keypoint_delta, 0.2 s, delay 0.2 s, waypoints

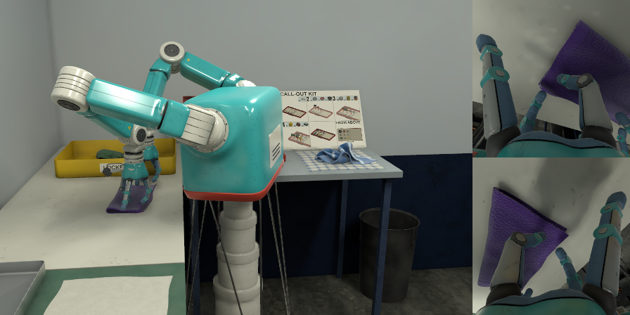R -318 529 1662, 1 100 -1, 98 -1 -21, 26, tips 0 -20 123, 92 0 112, 0 19 124, -96 0 108. L -317 530 1443, 0 100 0, -98 0 22, 28, tips 0 21 123, 92 0 112, 0 -20 123, -97 0 108. Base. Camera 573, 0 26 97, 100 0 0

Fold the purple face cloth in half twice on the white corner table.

R510463521494499500503499499t500500500i504500496m500500500r500500500 L496463500501500525499500476t500505500i502500498m500495500r500500500
